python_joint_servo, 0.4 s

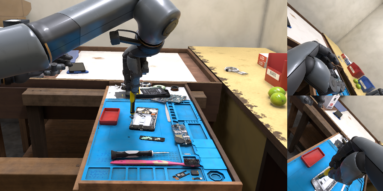R joints 64 29 -23 55 83 -90 -59, 698 -134 125, 2 7 -100, 9 99 7, 4, tips 16 35 124, 24 56 124, 6 54 125, -14 43 56. L joints 121 14 -127 114 -145 100 60, 549 24 159, 89 -45 -2, -45 -89 -4, 43, tips 17 -17 124, 26 -76 125, 6 -76 125, -13 -40 67. Torso joints 497. Camera 451 -746 353, 39 85 -36, 91 -40 3
right.servo_j([1.119, 0.511, -0.396, 0.967, 1.444, -1.564, -1.038])
right.gripper.move(0.004)
right.move_thumb(0.016, 0.035, 0.124)
right.move_index(0.024, 0.056, 0.124)
right.move_middle(0.006, 0.054, 0.125)
right.move_ring(-0.014, 0.043, 0.056)
left.servo_j([2.114, 0.251, -2.216, 1.987, -2.535, 1.752, 1.046])
left.gripper.move(0.043)
left.move_thumb(0.017, -0.017, 0.124)
left.move_index(0.026, -0.076, 0.125)
left.move_middle(0.006, -0.076, 0.125)
left.move_ring(-0.013, -0.040, 0.067)
torso.move(0.497)

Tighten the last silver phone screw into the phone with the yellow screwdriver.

right.servo_j([0.837, 0.596, -0.426, 1.505, 1.018, -1.289, -0.152])
right.gripper.move(0.000)
right.move_thumb(0.018, 0.045, 0.120)
right.move_index(0.024, 0.048, 0.122)
right.move_middle(0.006, 0.049, 0.122)
left.servo_j([2.114, 0.251, -2.216, 1.986, -2.535, 1.750, 1.045])
left.move_ring(-0.013, -0.040, 0.066)
